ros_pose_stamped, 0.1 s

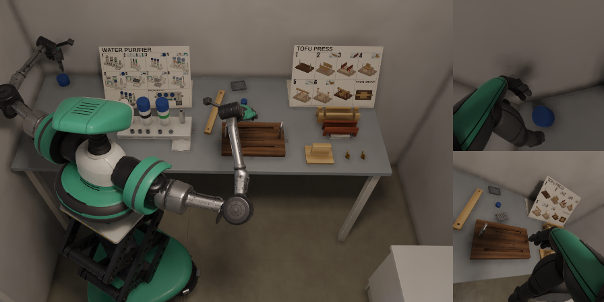R 462 -317 306, 0 0 -100, 100 1 0, 96, tips 15 -12 123, 21 106 124, 4 106 125, -13 107 122, -28 104 102. L 470 689 147, -1 -2 -100, -64 -77 2, 68, tips 15 -5 125, 24 -89 125, 7 -88 125, -10 -40 66, -21 -39 59. Base. Camera -449 -792 1533, 51 30 -80, 52 -86 1
right_pose: {position: {x: 0.4620, y: -0.3169, z: 0.3061}, orientation: {x: 0.704, y: 0.710, z: 0.000, w: 0.001}}
right_gripper: {position: 0.0960}
right_thumb: {thumb_x: 0.0150, thumb_y: -0.0121, thumb_z: 0.1231}
right_index: {index_x: 0.0211, index_y: 0.1057, index_z: 0.1242}
right_middle: {middle_x: 0.0040, middle_y: 0.1064, middle_z: 0.1253}
right_ring: {ring_x: -0.0125, ring_y: 0.1067, ring_z: 0.1216}
right_little: {little_x: -0.0281, little_y: 0.1044, little_z: 0.1022}
left_pose: {position: {x: 0.4695, y: 0.6889, z: 0.1466}, orientation: {x: 0.941, y: -0.338, z: -0.002, w: 0.010}}
left_gripper: {position: 0.0684}
left_thumb: {thumb_x: 0.0154, thumb_y: -0.0051, thumb_z: 0.1247}
left_index: {index_x: 0.0240, index_y: -0.0887, index_z: 0.1253}
left_middle: {middle_x: 0.0065, middle_y: -0.0883, middle_z: 0.1253}
left_ring: {ring_x: -0.0097, ring_y: -0.0399, ring_z: 0.0656}
left_little: {little_x: -0.0215, little_y: -0.0392, little_z: 0.0592}
base: {forward: 0.0000, left: 0.0000, turn_left: 0.000}

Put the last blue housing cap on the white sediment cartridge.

right_pose: {position: {x: 0.4620, y: -0.3171, z: 0.3060}, orientation: {x: 0.704, y: 0.710, z: -0.001, w: 0.001}}
right_thumb: {thumb_x: 0.0149, thumb_y: -0.0120, thumb_z: 0.1231}
right_index: {index_x: 0.0211, index_y: 0.1056, index_z: 0.1242}
right_middle: {middle_x: 0.0039, middle_y: 0.1063, middle_z: 0.1253}
right_ring: {ring_x: -0.0126, ring_y: 0.1067, ring_z: 0.1216}
left_pose: {position: {x: 0.4712, y: 0.7146, z: 0.0912}, orientation: {x: 0.965, y: -0.263, z: 0.001, w: 0.006}}
left_gripper: {position: 0.0683}
left_thumb: {thumb_x: 0.0154, thumb_y: -0.0051, thumb_z: 0.1248}
left_index: {index_x: 0.0240, index_y: -0.0885, index_z: 0.1253}
left_middle: {middle_x: 0.0063, middle_y: -0.0880, middle_z: 0.1253}
left_ring: {ring_x: -0.0097, ring_y: -0.0399, ring_z: 0.0648}
left_little: {little_x: -0.0213, little_y: -0.0394, little_z: 0.0586}
base: {forward: 0.0000, left: 0.0001, turn_left: 0.000}
